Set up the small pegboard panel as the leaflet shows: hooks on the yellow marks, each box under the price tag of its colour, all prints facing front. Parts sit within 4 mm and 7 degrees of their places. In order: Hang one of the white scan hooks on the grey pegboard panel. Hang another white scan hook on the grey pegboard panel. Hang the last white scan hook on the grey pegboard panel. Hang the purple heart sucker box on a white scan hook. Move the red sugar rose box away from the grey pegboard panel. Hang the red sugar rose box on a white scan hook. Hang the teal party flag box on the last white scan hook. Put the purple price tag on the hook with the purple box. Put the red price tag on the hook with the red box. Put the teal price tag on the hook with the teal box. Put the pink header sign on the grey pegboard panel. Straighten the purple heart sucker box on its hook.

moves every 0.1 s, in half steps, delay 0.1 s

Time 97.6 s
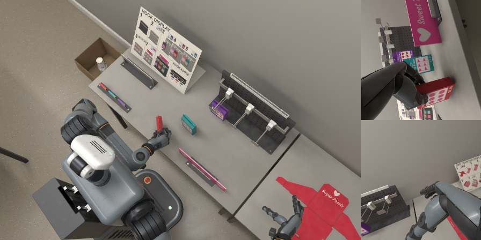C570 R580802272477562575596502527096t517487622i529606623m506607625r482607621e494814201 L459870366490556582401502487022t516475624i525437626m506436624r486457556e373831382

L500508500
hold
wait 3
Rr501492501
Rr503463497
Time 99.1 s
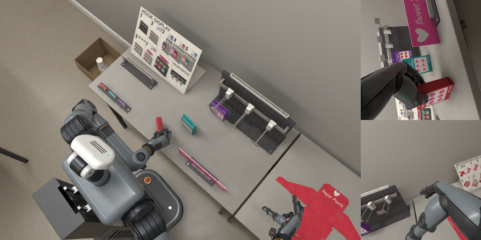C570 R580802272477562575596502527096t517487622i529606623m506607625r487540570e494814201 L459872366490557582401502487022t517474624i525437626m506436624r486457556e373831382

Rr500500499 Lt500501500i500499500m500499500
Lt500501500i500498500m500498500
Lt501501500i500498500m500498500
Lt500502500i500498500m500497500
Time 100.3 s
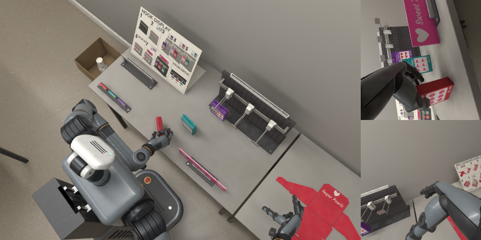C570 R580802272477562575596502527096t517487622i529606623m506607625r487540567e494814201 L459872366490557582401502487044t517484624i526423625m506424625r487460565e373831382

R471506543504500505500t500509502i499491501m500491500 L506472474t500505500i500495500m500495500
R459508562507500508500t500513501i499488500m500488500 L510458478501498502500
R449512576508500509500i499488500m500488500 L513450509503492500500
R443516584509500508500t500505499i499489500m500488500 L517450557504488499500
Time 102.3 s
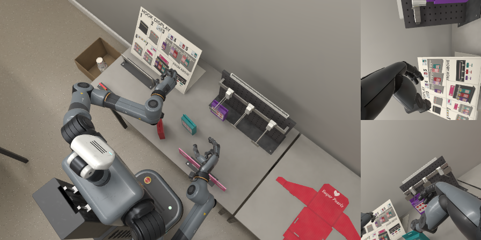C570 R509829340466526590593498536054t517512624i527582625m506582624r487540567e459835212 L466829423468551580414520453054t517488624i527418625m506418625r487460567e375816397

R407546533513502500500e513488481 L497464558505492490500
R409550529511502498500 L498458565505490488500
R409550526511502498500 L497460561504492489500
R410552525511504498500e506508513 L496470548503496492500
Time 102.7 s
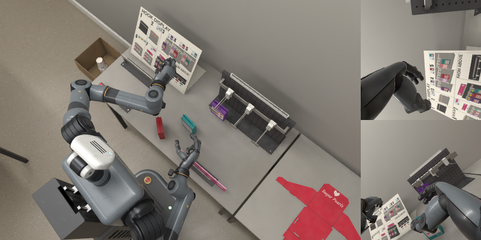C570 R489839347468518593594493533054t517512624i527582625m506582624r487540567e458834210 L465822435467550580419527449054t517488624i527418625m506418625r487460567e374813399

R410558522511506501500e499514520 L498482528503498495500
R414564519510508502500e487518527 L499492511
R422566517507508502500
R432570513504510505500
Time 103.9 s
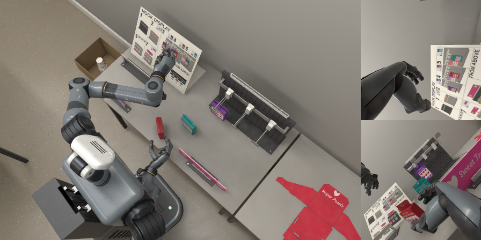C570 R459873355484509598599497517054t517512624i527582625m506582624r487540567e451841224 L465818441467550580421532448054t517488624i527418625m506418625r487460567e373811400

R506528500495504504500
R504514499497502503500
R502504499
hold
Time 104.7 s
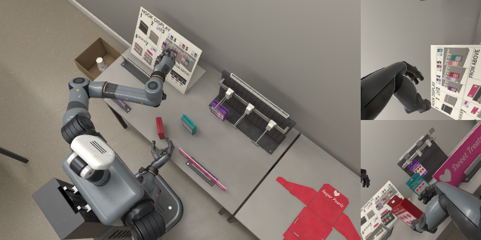C570 R461880357487510599599500513054t517512624i527582625m506582624r487540567e450843227 L465818441467550580421532448054t517488624i527418625m506418625r487460567e373811400

R506510540498500501500
R500508543
R497504542t500504500i500497500m500497500
R494502536t500506500i500495500m500495500
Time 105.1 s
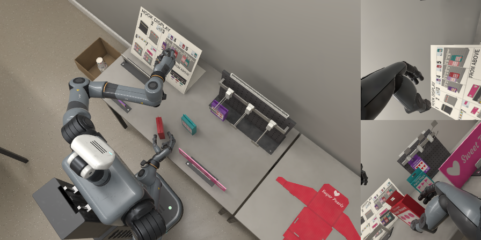C570 R462881366487510599599501513054t517512624i527582625m506582624r487540567e450845235 L465818442467550580421532448054t517488624i527418625m506418625r487460567e373811400

R496502530m500495500
R497502515t500504500i500495500m500495500
Rt500504500i499495500m500495500
Rt500504500i499494500m500495500
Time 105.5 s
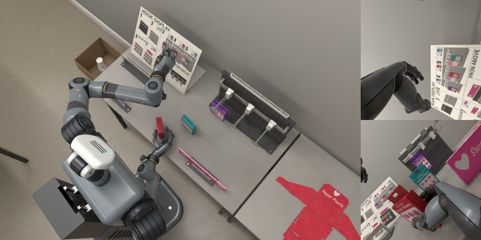C570 R461882371487511599599501513042t517518624i526576625m506576624r487540567e450846241 L465818442467550580421532448054t517488624i527418625m506418625r487460567e373811400

Rt500504500i499494500m500495500
R500500500t500504500i499494500m500495500
Rt500504500i499494500m500495500
Rt500505500i499494500m500495500
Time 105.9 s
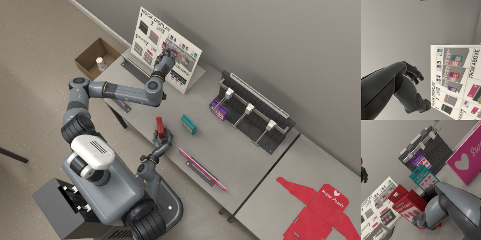C570 R461882371487511599599501513030t517522624i525568625m506569624r487540567e450846241 L465818441467550580421532448054t517488624i527418625m506418625r487460567e373811400

Rt500505500i499494500m500495500
Rt500500499i500499499m500495500
Rt500505499i500496499m500499500
Rt501515497i499492498m500496498r500500498
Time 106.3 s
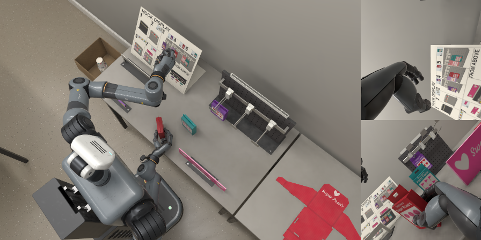C570 R461882371487511599599501513025t516523624i525565625m506565625r487540567e450846241 L465818441467550580421532448054t517488624i527418625m506418625r487460567e373811400

Rt502524494i499488497m500492496r500500497
R500498500t503525492i499487495m500490495r500500497
R500482500t503525492i499485495m500489495r500500497
R502464499499498498500m500489496r500500497
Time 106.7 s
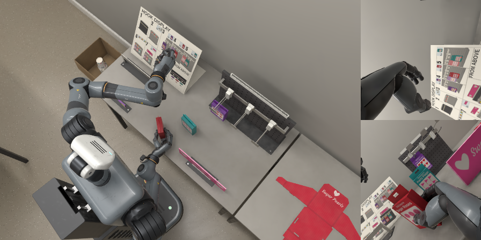C570 R461881371487511599599501513022t516526623i525564625m506564624r487540564e450846241 L465818442467550580421532448054t517488624i527418625m506418625r487460567e373811400

R500452494499488496500r500500497
R501446489498476494500r500500497
R504444486496468493500
R508448485496466493500r500501497
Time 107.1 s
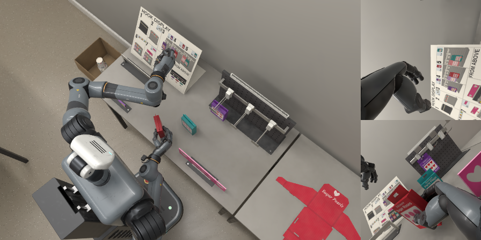C570 R460871370475513596597498526022t516526623i525564625m506564624r487540560e451845235 L465818442467550580421532448054t517488624i527418625m506418625r487460567e373811400

R517454486496468495500 L500500500
R522458489496470495500
R522468492497478497500r500501499
R519478494499484498500
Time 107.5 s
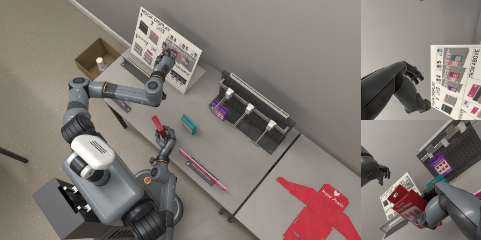C570 R463861367454517587588495547022t516526624i525564625m506564624r487541557e466843227 L465818442467550580421532448054t517488624i527418625m506418625r487460567e373811400

R515486495500490500500
R515486495501492502500
R526482493500486503500
R542474490500480503500
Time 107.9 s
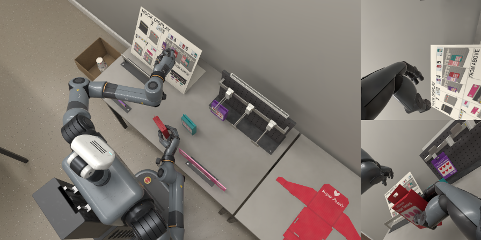C570 R466857365447517583584496554022t516526624i525564625m506564624r487542557e477841226 L465818442467550580421532448054t517488624i527418625m506418625r487460567e373811400

R566468485500478506500
R584466481499478508500
R598470479501480510500
R604476476499482511500
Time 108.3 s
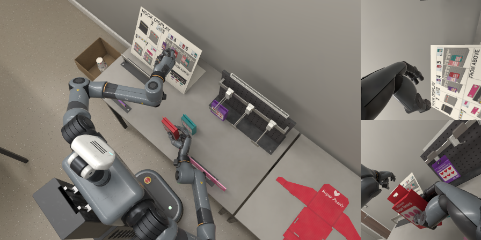C570 R481849362434514574574500567022t516526624i525564625m506564624r487542557e510824229 L465818441467550580421532448054t517488624i527418625m506418625r487460567e373811400

R605480475500486513500
R604486474500490513500
R601496473501492510500
R593502476501494507500t505524493r500501500
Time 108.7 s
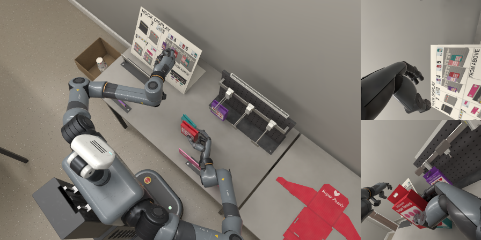C570 R503845357427507568569505573022t516526624i525564625m506564624r487542557e530796236 L465818442467550580421532448054t517488624i527418625m506418625r487460567e373811400

R574506481500496506500
R552508487
R533506492
R522506494500500500500
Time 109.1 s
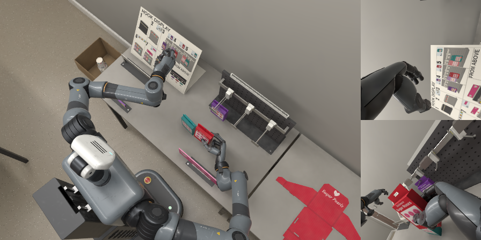C570 R518846353426505567567507574022t517526624i525564625m506564624r486543557e533789238 L465818442467550580421532448054t517488624i527418625m506418625r487460567e373811400

R527508495
R540514494
R559526494500500497500t503525492
R575538496500500494500
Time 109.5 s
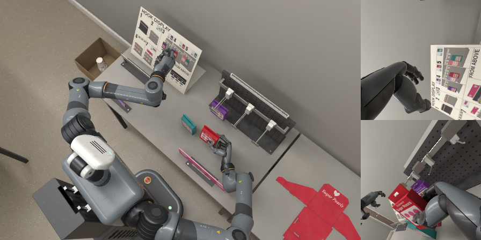C570 R525848352426504567567506574022t517526624i525564625m506564624r486543557e533788239 L465818441467550580421532448054t517488624i527418625m506418625r487460567e373811400

R579544500501500492500
R572546507499500490500
R553536510501502492500
R535524507502502493500e499512535
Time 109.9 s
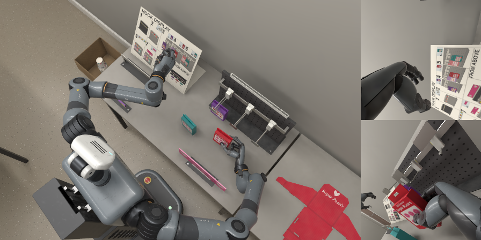C570 R541858353426509567567502574022t517526624i525564625m506564624r486543557e534794247 L465818442467550580421531448054t517488624i527418625m506418625r487460567e373811400

R518512503e502500527
R507504502e502496514
R500502500499500498500
R500500500
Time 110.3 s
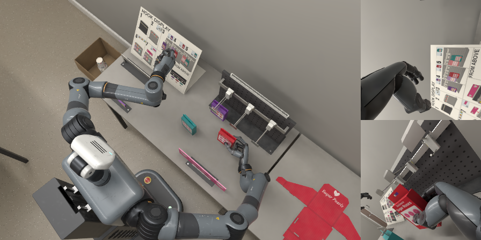C570 R545860354427510567567500574022t517526624i525564625m506564624r486543557e534795253 L465818442467550580421531448054t517488624i527418625m506418625r487460567e373811400

hold
hold
R508498509500502500500
R517496520503504500500
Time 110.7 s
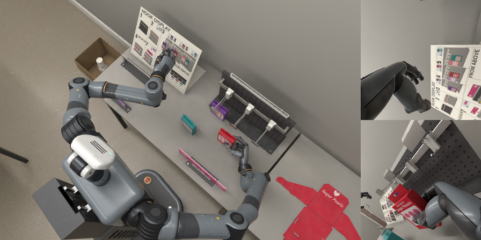C570 R545860354427511567567500574022t517526624i525564625m506564624r486543557e534795253 L465818442467550580421532448054t517488624i527418625m506418625r487460567e373811400

R521494527503504500500
R521496524502504499500
R520494523502504499500
R516496518t502525492
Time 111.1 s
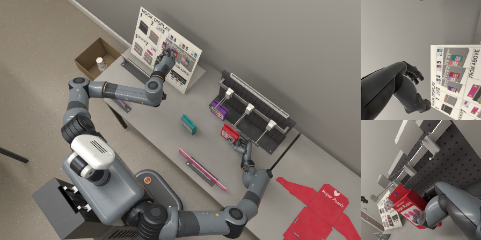C570 R550859359429510569570498572022t517526624i525564625m506564624r486543557e533797257 L465818442467550580421532448054t517488624i527418625m506418625r487460567e373811400

R513498515502502499500
R513502512
R514504517
R520504520
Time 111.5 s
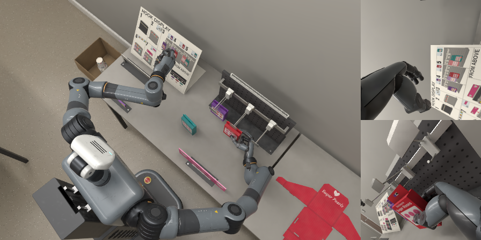C570 R553859362429509570570497571022t516526624i525564625m506564624r486543557e533798261 L465818441467550580421532448054t517488624i527418625m506418625r487460567e373811400

R524502524
R526500527e489508552
R524500527
R518500521
